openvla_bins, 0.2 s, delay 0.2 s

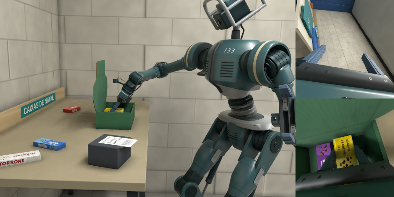R -186 59 1467, -59 79 16, 3 -17 98, 56. L 337 32 661, -55 -27 -79, 8 -96 27, 110. Base. Camera 388, 2 -98 -18

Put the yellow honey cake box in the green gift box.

128 135 129 128 128 128 123 128 128 128 128 128 128 255 128 128 128
